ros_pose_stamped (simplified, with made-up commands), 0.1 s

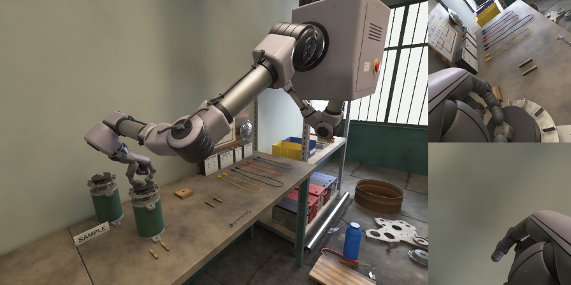R 544 -221 483, 71 28 -64, 60 25 76, 22, tips 15 21 124, 23 72 125, 5 44 74, -11 40 66, -27 37 60. L 438 509 212, 1 1 -100, -21 98 1, 6, tips 15 -31 108, 22 -60 109, 5 -45 63, -12 -43 56, -28 -40 51. Base. Camera -261 751 556, 73 -62 -29, -66 -75 -6
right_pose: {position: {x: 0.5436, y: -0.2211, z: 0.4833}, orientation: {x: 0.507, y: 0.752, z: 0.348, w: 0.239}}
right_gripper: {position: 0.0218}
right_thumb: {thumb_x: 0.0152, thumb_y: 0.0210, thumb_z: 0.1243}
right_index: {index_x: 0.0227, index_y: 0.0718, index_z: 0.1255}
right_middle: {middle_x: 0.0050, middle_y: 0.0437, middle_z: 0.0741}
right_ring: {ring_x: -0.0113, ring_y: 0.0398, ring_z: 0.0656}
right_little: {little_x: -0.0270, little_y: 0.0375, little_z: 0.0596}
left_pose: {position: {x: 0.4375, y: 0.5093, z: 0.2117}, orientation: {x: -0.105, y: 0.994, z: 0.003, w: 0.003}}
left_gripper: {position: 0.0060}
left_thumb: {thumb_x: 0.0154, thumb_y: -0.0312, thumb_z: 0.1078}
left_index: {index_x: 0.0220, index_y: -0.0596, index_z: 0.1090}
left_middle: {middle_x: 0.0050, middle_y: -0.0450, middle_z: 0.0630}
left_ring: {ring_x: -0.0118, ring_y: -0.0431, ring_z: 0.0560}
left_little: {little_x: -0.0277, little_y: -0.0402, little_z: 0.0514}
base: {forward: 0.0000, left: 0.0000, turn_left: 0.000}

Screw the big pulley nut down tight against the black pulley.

right_pose: {position: {x: 0.5435, y: -0.2208, z: 0.4832}, orientation: {x: 0.506, y: 0.752, z: 0.348, w: 0.238}}
right_thumb: {thumb_x: 0.0153, thumb_y: 0.0210, thumb_z: 0.1243}
right_index: {index_x: 0.0224, index_y: 0.0719, index_z: 0.1255}
right_middle: {middle_x: 0.0050, middle_y: 0.0438, middle_z: 0.0740}
right_ring: {ring_x: -0.0115, ring_y: 0.0401, ring_z: 0.0650}
right_little: {little_x: -0.0270, little_y: 0.0375, little_z: 0.0597}
left_pose: {position: {x: 0.4369, y: 0.5088, z: 0.2108}, orientation: {x: 0.011, y: 1.000, z: 0.001, w: -0.002}}
left_gripper: {position: 0.0000}
left_thumb: {thumb_x: 0.0154, thumb_y: -0.0322, thumb_z: 0.1078}
left_index: {index_x: 0.0220, index_y: -0.0586, index_z: 0.1090}
left_middle: {middle_x: 0.0050, middle_y: -0.0450, middle_z: 0.0640}
left_ring: {ring_x: -0.0118, ring_y: -0.0421, ring_z: 0.0570}
left_little: {little_x: -0.0273, little_y: -0.0396, little_z: 0.0518}
base: {forward: -0.0001, left: 0.0001, turn_left: 0.000}
